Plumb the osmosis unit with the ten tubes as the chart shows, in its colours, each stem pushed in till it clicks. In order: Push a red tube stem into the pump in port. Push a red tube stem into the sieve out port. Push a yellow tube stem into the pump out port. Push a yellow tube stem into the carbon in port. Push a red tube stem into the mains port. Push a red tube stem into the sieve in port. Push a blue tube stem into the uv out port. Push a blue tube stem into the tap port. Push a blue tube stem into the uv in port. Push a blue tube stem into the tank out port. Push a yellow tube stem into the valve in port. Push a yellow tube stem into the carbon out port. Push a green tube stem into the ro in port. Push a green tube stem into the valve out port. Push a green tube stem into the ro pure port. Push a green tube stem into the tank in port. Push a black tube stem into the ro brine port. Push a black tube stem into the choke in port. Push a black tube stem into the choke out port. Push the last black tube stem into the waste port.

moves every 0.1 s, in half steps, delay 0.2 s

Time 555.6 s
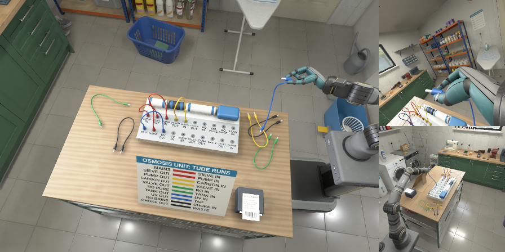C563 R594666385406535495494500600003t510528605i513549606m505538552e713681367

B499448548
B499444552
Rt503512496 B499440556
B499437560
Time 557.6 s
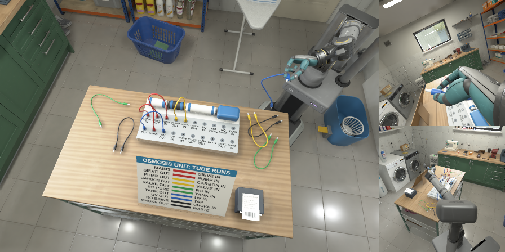C563 R593666387448535422417500556003t511528604i513549606m505538552e679681471

B500427569
B500430566
B499433564
B499435561
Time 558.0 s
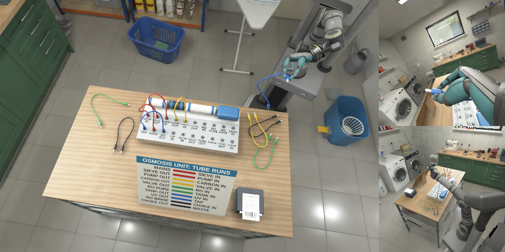C563 R593666387464535413408500539003t511528604i513549606m505538552e661681486

B499439557
B499443553
B499448549
B499452545
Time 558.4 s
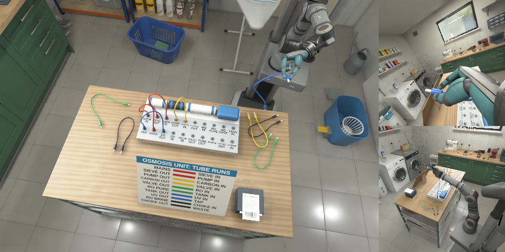C563 R592666388478535409403500523003t511528604i513549606m505538552e644681496

B499456541
B498461537
B498466532
B499472527
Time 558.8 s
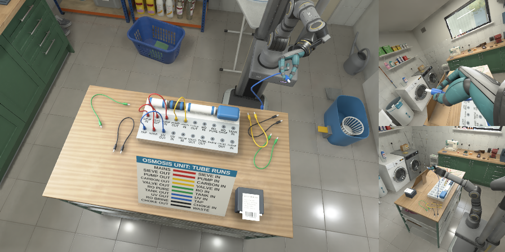C563 R592666387489535407401500512003t511528604i513549606m505538552e631681501

B499477522
B499482517
B499487511
B500493506
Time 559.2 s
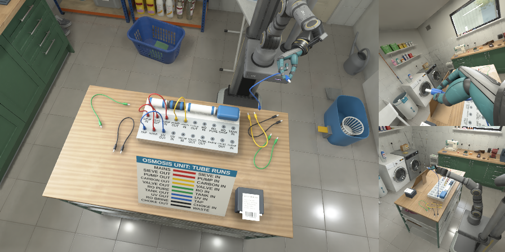C563 R592666387495535406400500505003t511528604i513549606m505538552e623681504

B501495502
B504490500
B509479500
B515466500
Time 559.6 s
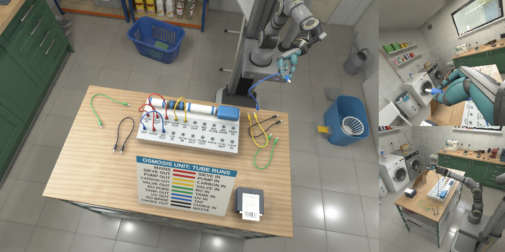C563 R592666387496535406400500504003t511528604i513549606m505538552e621681504

B519455500
B523447499
B525441499
B527437500
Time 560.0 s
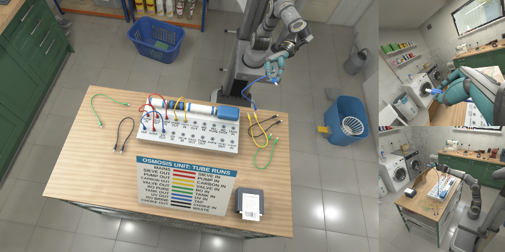C563 R573666383496535406400500504003t511528604i513549606m505538552e603681499

B527435500
B527435500
Rt500512496i502487495 B526439500
B524445500
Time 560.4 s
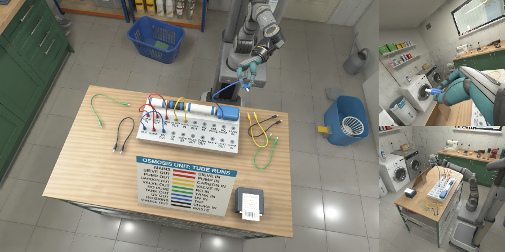C563 R547666376496535406400500504003t511528604i513549606m505538552e577681493

B520453500
B515463500
B511474500
B506487499
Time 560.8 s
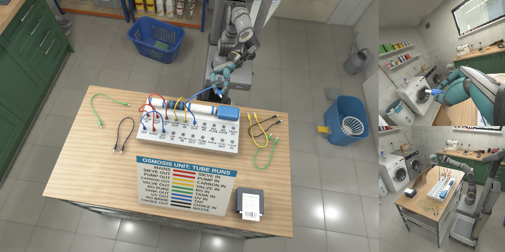C563 R526666371496535406400500504003t510528604i513549606m505538552e556681487

Rt503512497
hold
hold
hold
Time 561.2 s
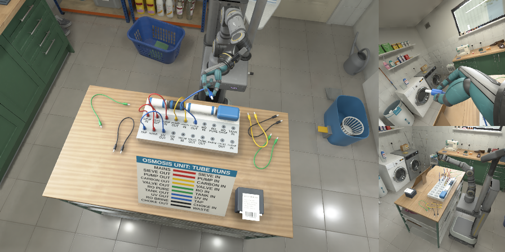C563 R523666370496535406400500504003t510528605i513549606m505538552e553681486

hold
R498504499
R500522500
R498546499
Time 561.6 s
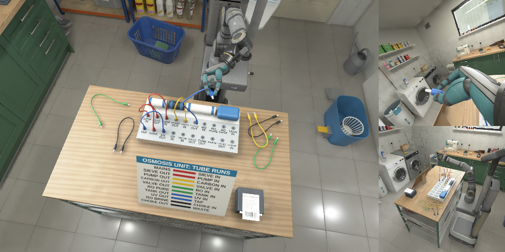C563 R523666370496535406400500504003t511528605i513549606m505538552e553681486

R498578499
R498602499
R501620498
R501624498504498499500t502515495i502486495
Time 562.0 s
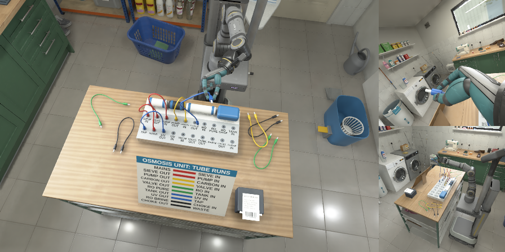C563 R523678370496534406400500505003t511528605i513549606m505538552e553680490

R501618498518496503500t503518494i503483494
R499606498536494506500t503520492i504481492
R495596496551492510500t503522492i504479491
R492590498561492511500t503519493i504481492
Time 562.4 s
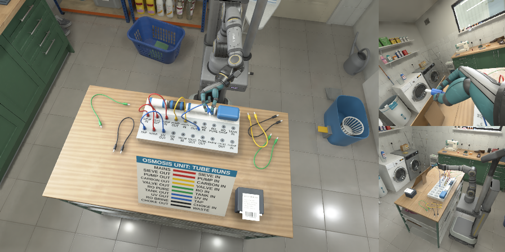C563 R523699370497542409400498503002t511528605i513549606m505538552e553680491

R485588500563490512500t502512496i502487495
R480584503563490512500
R472582504563490512500i502488495
R467580507563490512500t503513496i502488496
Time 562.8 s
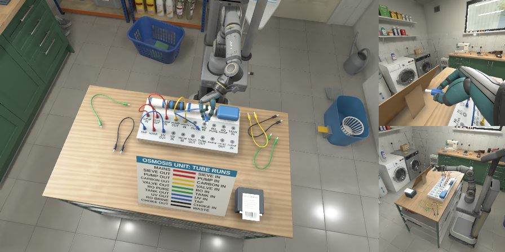C563 R521716371497572431401491495003t510528605i513549606m505538552e552682485

R457576511563490512500
R450574515563490514500
R445568520563490514500
R440564520563490514500
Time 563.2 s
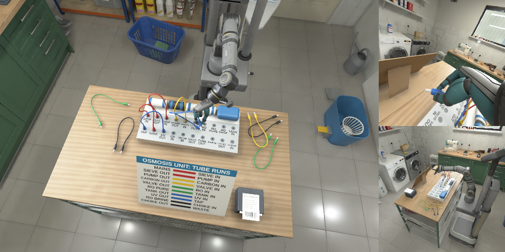C563 R514730373494592462402487485003t511528605i513549606m505538552e550685476

R438562522563490512500
R435562523563490512500
R435564523563490512500t502514496i502486495
R438564522563490514500
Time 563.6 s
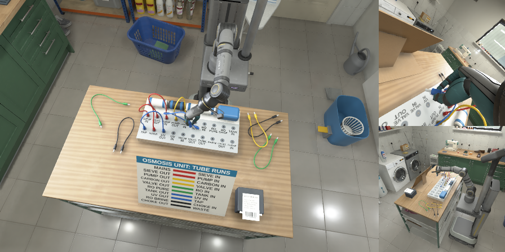C563 R503742378488599499404488473003t511528605i513549606m505538552e546691466

R440568520563490514500
R445572520563490514500t502516495i503484494
R449578519563490514500t503518493i504482492
R456582515561490513500t503520492i504480491
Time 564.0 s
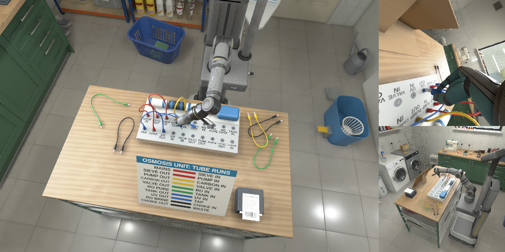C563 R493753383479591535407493464003t511528605i513549606m505538552e543701455

R468580510549492510500t503523491i504478490
R479576507535494508500t503516495i503485494
R491564504t502512496i502488496
R495552503
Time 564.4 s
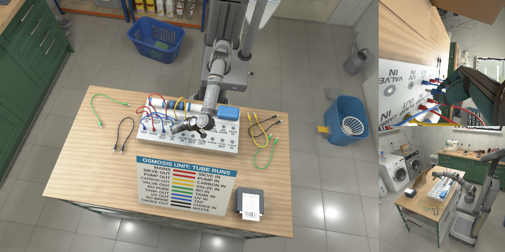C563 R486767386471574561409500458002t511528605i514548606m505538552e541714445

R498530499500498500500
R500514500
hold
hold
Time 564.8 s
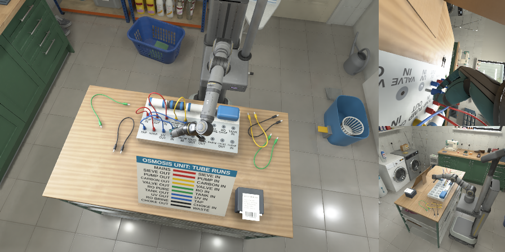C563 R485774386470572563410500457003t511528605i513549606m505538552e541717444

hold
hold
hold
hold
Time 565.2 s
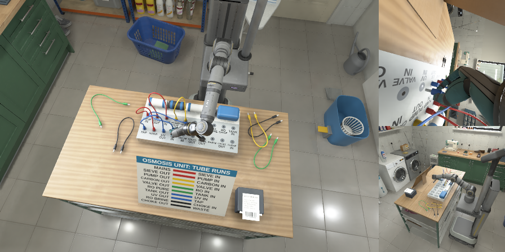C563 R486774386470572562410500456003t511528605i513549606m505538552e541717444

R499498502
hold
hold
hold
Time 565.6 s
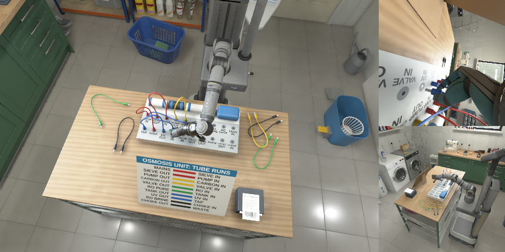C563 R486774387470572562410500456003t511528605i513549606m505538552e541717444

hold
hold
hold
R494506498
